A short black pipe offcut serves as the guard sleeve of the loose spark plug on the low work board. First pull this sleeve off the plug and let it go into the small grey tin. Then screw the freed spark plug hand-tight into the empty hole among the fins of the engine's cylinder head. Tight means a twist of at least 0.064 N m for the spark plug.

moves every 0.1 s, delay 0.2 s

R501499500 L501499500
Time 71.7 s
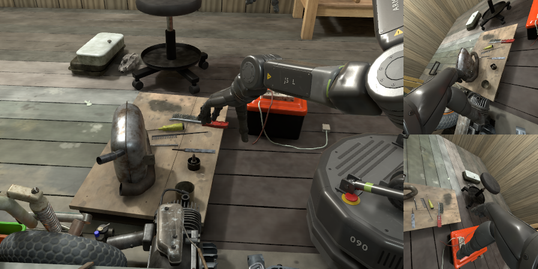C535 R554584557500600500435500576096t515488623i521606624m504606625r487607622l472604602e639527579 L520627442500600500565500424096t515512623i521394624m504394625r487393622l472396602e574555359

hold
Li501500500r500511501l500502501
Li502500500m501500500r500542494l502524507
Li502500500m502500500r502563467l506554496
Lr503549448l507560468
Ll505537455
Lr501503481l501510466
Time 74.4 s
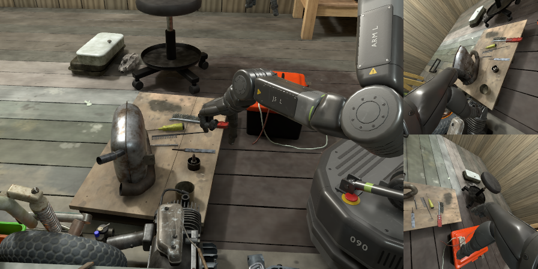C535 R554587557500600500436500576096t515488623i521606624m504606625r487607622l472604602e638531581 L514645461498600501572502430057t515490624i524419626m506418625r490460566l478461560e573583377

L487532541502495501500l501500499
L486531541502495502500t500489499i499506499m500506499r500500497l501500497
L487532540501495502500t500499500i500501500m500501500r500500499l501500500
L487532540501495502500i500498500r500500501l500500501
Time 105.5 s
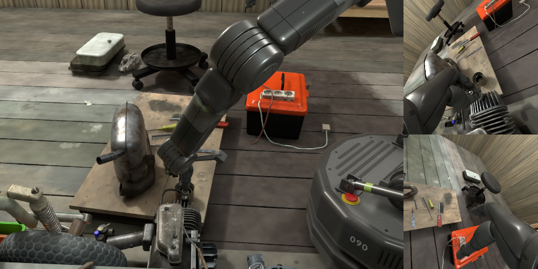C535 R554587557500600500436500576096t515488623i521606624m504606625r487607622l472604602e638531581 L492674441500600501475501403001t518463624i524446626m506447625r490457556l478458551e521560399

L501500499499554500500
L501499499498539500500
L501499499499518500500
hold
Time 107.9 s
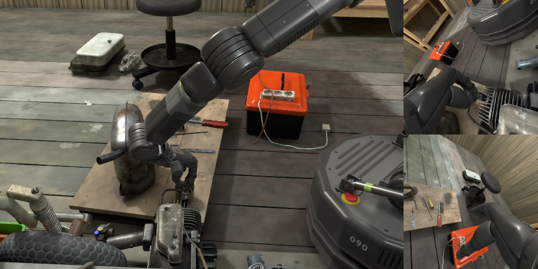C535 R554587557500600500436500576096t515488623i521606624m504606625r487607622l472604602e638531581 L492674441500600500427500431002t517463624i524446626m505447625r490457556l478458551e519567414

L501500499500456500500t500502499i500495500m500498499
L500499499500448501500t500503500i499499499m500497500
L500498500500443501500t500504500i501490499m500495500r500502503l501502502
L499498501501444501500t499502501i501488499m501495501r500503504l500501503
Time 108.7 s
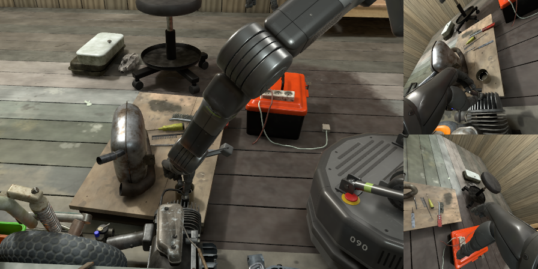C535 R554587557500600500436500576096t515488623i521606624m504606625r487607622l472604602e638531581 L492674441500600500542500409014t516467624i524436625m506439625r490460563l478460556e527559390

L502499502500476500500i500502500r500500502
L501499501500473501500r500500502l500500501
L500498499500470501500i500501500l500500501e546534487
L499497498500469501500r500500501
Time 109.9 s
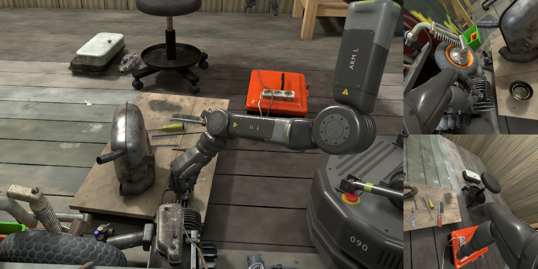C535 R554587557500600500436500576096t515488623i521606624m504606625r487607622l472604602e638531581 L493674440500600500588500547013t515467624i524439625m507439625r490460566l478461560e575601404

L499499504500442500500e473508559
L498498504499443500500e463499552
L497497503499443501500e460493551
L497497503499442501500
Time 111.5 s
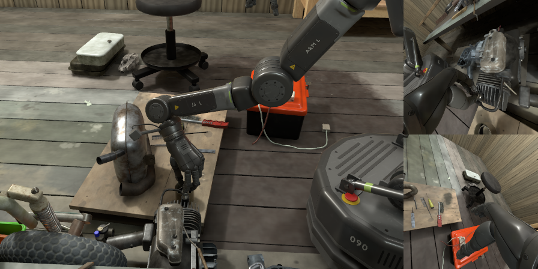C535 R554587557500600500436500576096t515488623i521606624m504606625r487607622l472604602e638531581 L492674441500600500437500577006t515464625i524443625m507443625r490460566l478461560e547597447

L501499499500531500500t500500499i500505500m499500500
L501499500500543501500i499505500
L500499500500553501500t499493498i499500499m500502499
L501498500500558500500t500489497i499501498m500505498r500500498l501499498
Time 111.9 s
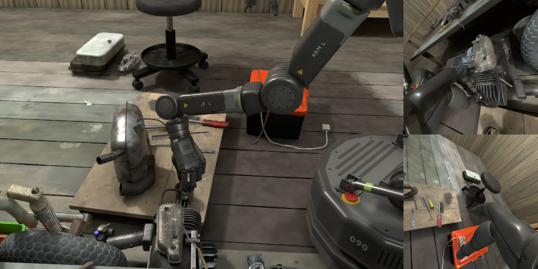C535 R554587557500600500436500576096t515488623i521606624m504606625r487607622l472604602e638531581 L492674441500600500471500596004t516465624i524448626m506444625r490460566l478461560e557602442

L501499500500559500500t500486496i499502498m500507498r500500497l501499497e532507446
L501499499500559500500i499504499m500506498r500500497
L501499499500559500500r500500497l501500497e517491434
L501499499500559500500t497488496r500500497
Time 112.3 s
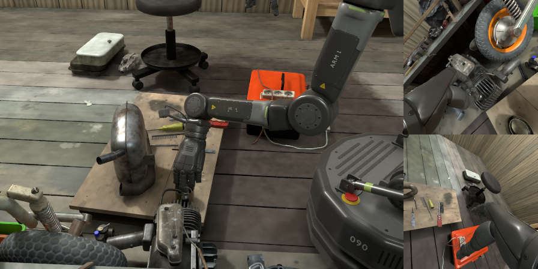C535 R555587557500600500436500576096t515488623i521606624m504606625r487607622l472604602e638531581 L492674441501600500558500582001t518463624i523447625m506445625r490460563l479460557e570606422

L500499498501559501500i499504498r500500497l500500498e495472429
L500499498501559500500r500500497l500500498e481462432
L500499498501559500500
L500499498500559500500t496489496m499506497r500499497l500499498e457449451
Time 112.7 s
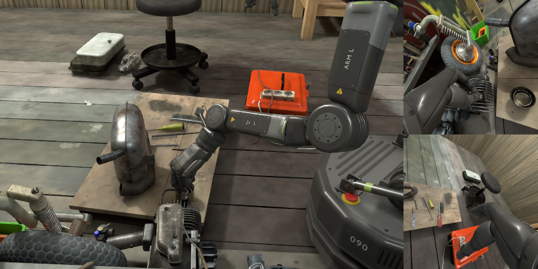C535 R554587557500600500436500576096t515488623i521606624m504606625r487607622l472604602e638531581 L492674441500600499597500524001t518463624i523447625m506445625r490460560l479460554e569596395

L500499499501557500500
L500499499501550500500
L500499499501542500500i499503499r499499499l500499499
L500499499500537500500
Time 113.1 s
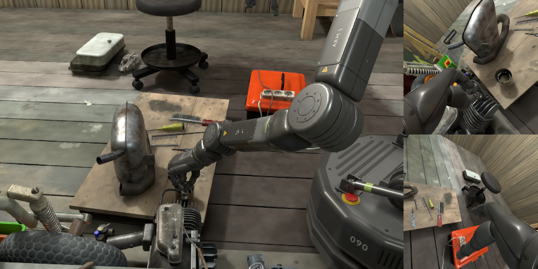C535 R554587557500600500436500576096t515488623i521606624m504606625r487607622l472604602e638531581 L493674441500600500585500448001t517462624i523448624m505445625r490459557l479459552e550576380

L499499499500535499500
L498498498500533499500t497489496i500502499r500498499
L498498497501532500500e469483522
L498498498500535500500
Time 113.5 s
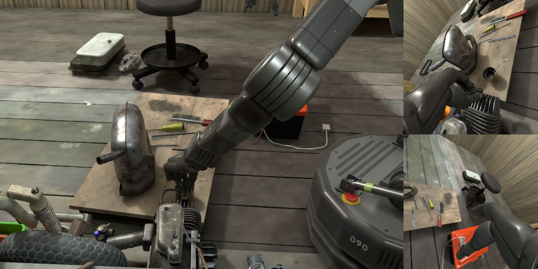C535 R554587557500600500436500576096t515488623i521606624m504606625r487607622l472604602e638531581 L493674441500600500550500413001t517463624i523448624m505445625r490458556l478459551e531562386

L498498499500544500500e484504525
L498499499499553500500
L498499499499558500500
L498499500499559500500
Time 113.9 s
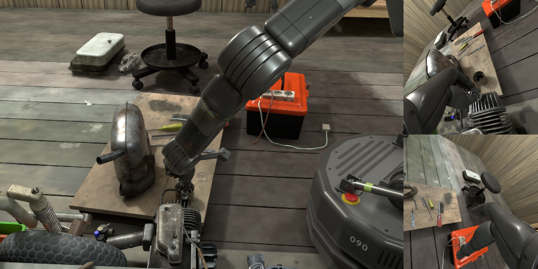C535 R554587557500600500436500576096t515488623i521606624m504606625r487607622l472604602e638531581 L493674441500600501493501400001t517462624i524448624m505445625r490457556l478459551e524562395

L498499500499559500500t496490497i499501500
L499498500499552500500
L499498500499532500500
hold
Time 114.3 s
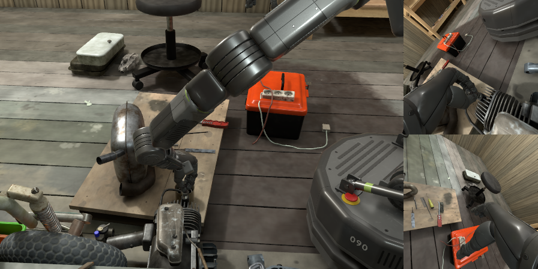C535 R554587557500600500436500576096t515488623i521606624m504606625r487607622l472604602e638531581 L493674440500600500424500435001t516462624i523447625m505444626r490457556l478459551e520569413

hold
Lt495492497
Lt496494498i500501500m500506497
L500499501500497500500t498497499m500503499
L500499501500492500500t501500500i500500499m500499500
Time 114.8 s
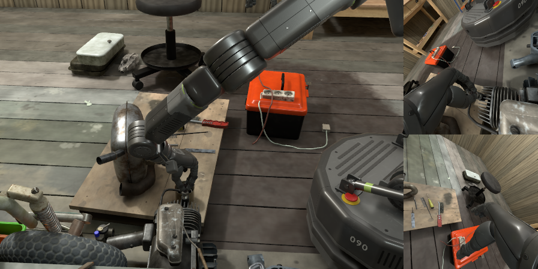C535 R554587557500600500436500576096t515488623i521606624m504606625r487607622l472604602e638531581 L492674440500600500418500443001t516462624i523447625m505444626r490457556l478459551e520570416

L500499501500481501500t500501500i500499500
L500499500500471501500t500502500i500498500m500498500
L501499500500459501500t500502500i500497500m500498500
L501499501501450500500t500504500i500496500m500496500
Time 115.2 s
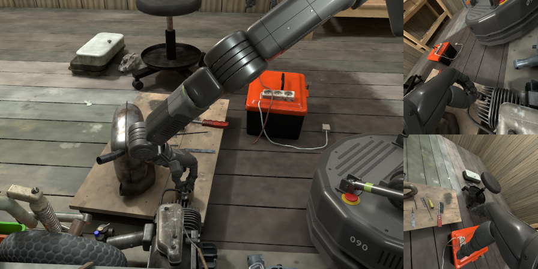C535 R554587557500600500436500576096t515488623i521606624m504606625r487607622l472604602e638531581 L492674440500600500429500430004t517463625i523446625m505443626r490457556l478459551e521568410

L501498500501444500500t500503500i499496500
L500498500501443500500m500498500
L501498500500449501500t499501500i500498500r500501502l500501503
L501498500500457501500r500502506
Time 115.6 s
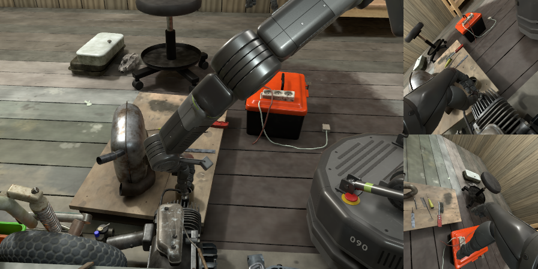C535 R554587557500600500436500576096t515488623i521606624m504606625r487607622l472604602e638531581 L492674441501600500490500400012t516466624i523441625m505439626r490457556l478459551e525562394

L502499500500462501500r500501504
L502500500500464500500m501501500r500503504l501502503
L503500500500465500500r500502504l501502503
L500499500500465500500l501501503
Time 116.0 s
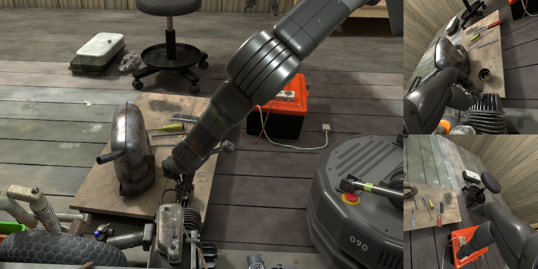C535 R554587557500600500436500576096t515488623i521606624m504606625r487607622l472604602e638531581 L492674441500600500549500413013t516467624i523440625m506438626r490459561l478460554e533563385

L500499500500462501500
L499498500500454501500r500499501l500500502
L500498499499447501500r500499501e555552514
L499498499499443501500r500499501
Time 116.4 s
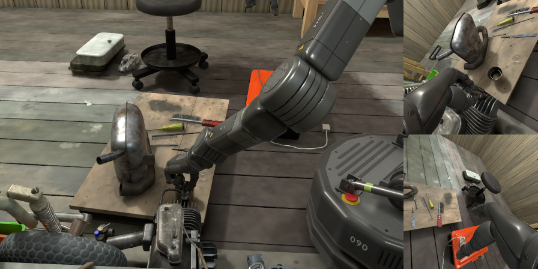C535 R554587557500600500436500576096t515488623i521606624m504606625r487607622l472604602e638531581 L493675441501600500585499448012t516467624i523440625m506439626r490461564l479461558e550576380

L499498501499443501500r500500501e537550544
L499499502500442501500
L499498503500443501500
L499499503499443501500e503530565
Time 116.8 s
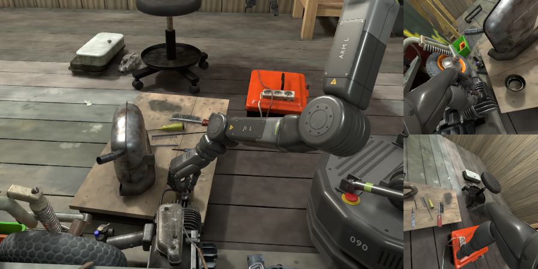C535 R554587557500600500436500576096t515488623i521606624m504606625r487607622l472604602e638531581 L493674440501600500597499523012t516467624i523440625m506439626r490460566l478461559e567595395

L499498503499443500500
L498498503499442500500
L498498503499442500500
L498497503499443501500
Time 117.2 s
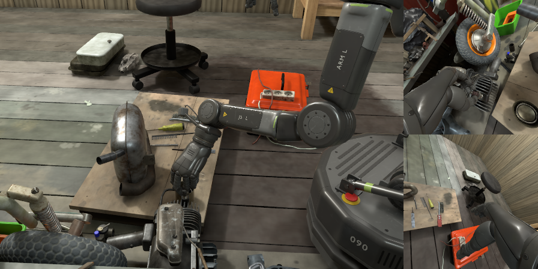C535 R554587557500600500436500576096t515488623i521606624m504606625r487607622l472604602e638531581 L493675440501600501542499591013t515468625i523440625m506439626r490460566l478461559e567605419

L498497503499452501500t500499500e468491543
L498497503499472500500
hold
hold
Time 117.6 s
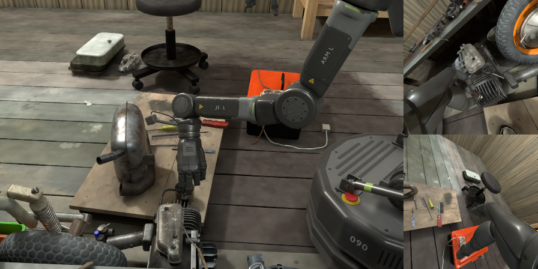C535 R554587558500600500436500576096t515488623i521606624m504606625r487607622l472604602e638531581 L493674441500600500479500598012t515467625i523440625m506439626r490460566l478461559e557603437

hold
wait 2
L499498500
hold
hold
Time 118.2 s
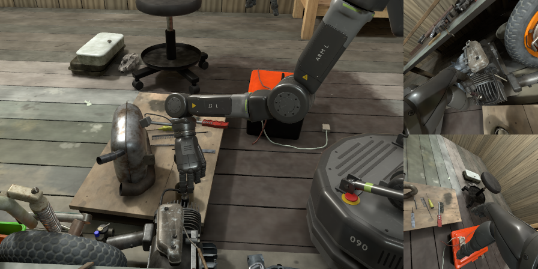C535 R554587557500600500436500576096t515488623i521606624m504606625r487607622l472604602e638531581 L492674441501600500479500598012t515467625i523440625m506439626r490460566l478461559e557603437

hold
L500499501500501501500t500495500i501503501m500506500
L501499501500502501500
L501499500500506500500t500494500i500505500m500507499
L501499500500512500500t500499500i500507500m500501499
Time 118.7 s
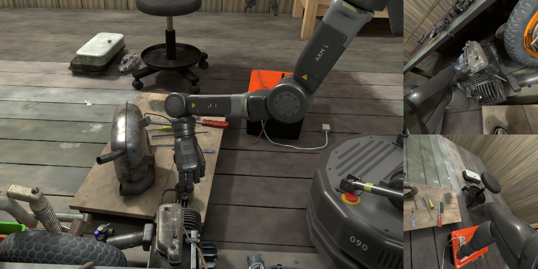C535 R554587557500600500436500576096t515488623i521606624m504606625r487607622l472604602e638531581 L492674441500600500480500598008t515465625i524441626m507442626r490460566l478461559e557603437

L500499500500521500500i500506500
L500499499500531500500t500495498i499501499m500504498
L500498499500542500500t500491497i499501498m499506498r500499499l500499499
L501498499500551500500t500489497m499507498r500500497l501500497
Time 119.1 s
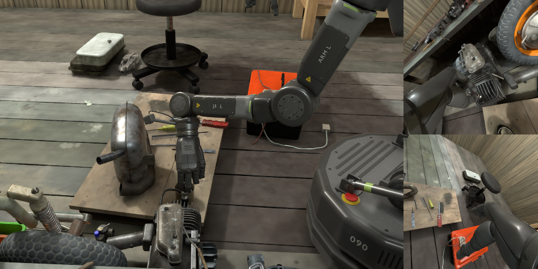C535 R554587557500600500436500576096t515488623i521606624m504606625r487607622l472604602e638531581 L492674441500600500507500600003t516464625i524448626m507443626r490460566l478461559e561604431

L501498499500556500500t500488497i499502499l501499497e517492440
L500499499501557500500t498487496i499503499r500500497
L500499499501557500500t497487495i499504499m500506497r500500497l501499498
L500499499501557500500r500500497l500500498e491469439
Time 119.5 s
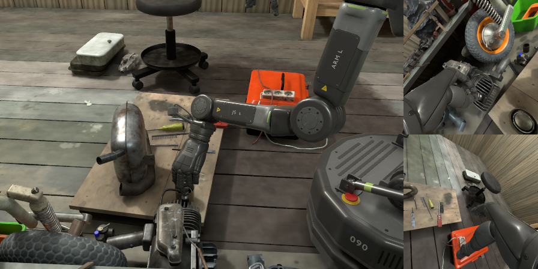C535 R554587557500600500436500576096t515488623i521606624m504606625r487607622l472604602e638531581 L492674441500600499565500576001t518462625i523446625m506445626r490460563l479461556e568602409

L500499499500557501500r500500497l500500498
L500499499501558500500t496487495r500500497l500500498
L499499499501557500500e456450462
L499499499501556500500i500502499r500499498l500499498
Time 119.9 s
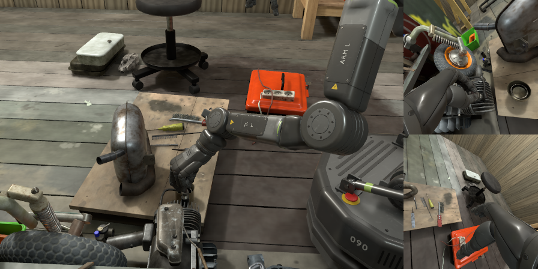C535 R554587557500600500435500576096t515488623i521606624m504606625r487607622l472604602e638531581 L493674441500600499600500496001t517462625i523447625m506445626r490460559l479460553e562588386

L499499499501549500500
L499499499501540500500
L499499499500535500500t496487495r499499499l500499499
L498498500500534500500
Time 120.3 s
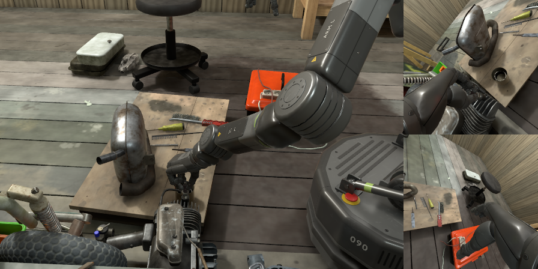C535 R554587557500600500436500576096t515488623i521606624m504606625r487607622l472604602e638531581 L493674441500600500579500438001t517463625i524448625m506445626r490459557l479459552e542570381

L498498499500534500500e464479523
L498498499501534500500r500498499
L498498499500538500500
L497498500500546500500
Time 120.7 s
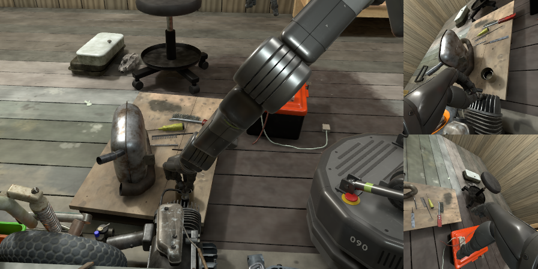C535 R554587557500600500436500576096t515488623i521606624m504606625r487607622l472604602e638531581 L493674441500600500535500406001t516463624i524448624m506445626r490458556l478458551e529561388

L497498500499553500500
L497498500499557500500
L498498500499557500500
L498499500499557500500
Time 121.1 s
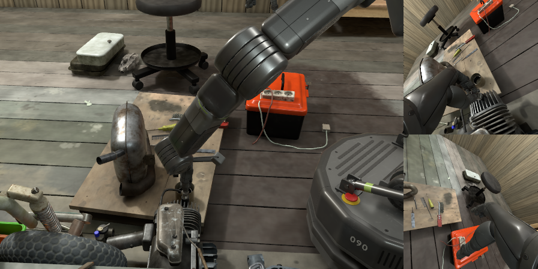C535 R554587557500600500436500576096t515488623i521606624m504606625r487607622l472604602e638531581 L493674441500600500476500403001t516462624i524448625m506445626r490457556l478458551e523564400

L498498501499547500500t495487496i499501500
L498498501499526500500
hold
L499498501500501500500
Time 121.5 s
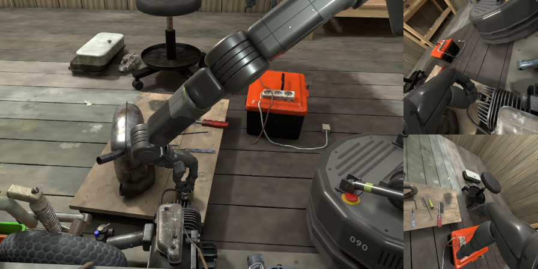C535 R554587557500600500436500576096t515488623i521606624m504606625r487607622l472604602e638531581 L492674440500600500419500441001t515462624i523447625m506444626r490457556l478458551e520570416

hold
hold
L499498502500495501500t497492497i500501499m500506497
L500499502500488501500t499497499i500501500m500502499
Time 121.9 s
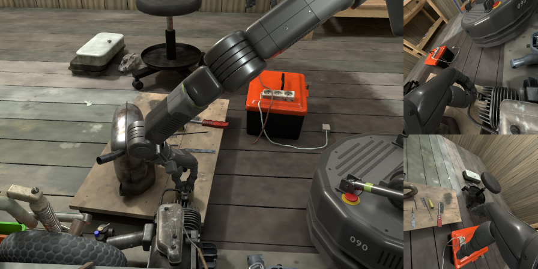C535 R554587557500600500436500576096t515488623i521606624m504606625r487607622l472604602e638531581 L492674440501600500417501444001t515461625i523447625m506444626r490457556l478458551e520571417

L500499502500477501500t500501500i500499500m500499500
L500499502500467501500t500501500
L500498501500456501500t500501500i500497500m500498500
L500498501500449500500t500502500i500497500m500497500
